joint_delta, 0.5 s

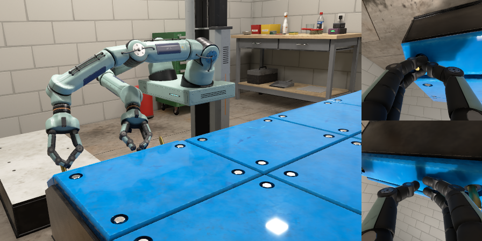R joints -3 104 59 82 46 -39 139, 573 415 37, 36 75 -56, -93 29 -22, 6, tips 0 -16 177, 15 11 175, -15 14 178. L joints -4 83 -42 32 -27 63 -21, 857 420 46, 21 49 -84, -97 19 -13, 0, tips 0 9 174, 15 4 171, -15 0 173. Torso joints 300. Camera 1140 1492 483, -57 -78 -28, -80 60 -3

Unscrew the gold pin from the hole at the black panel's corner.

R496515499485490514497522t500500500i500544510m500500500 L497516441482576499968500t500475486i500508496m500511494 T499
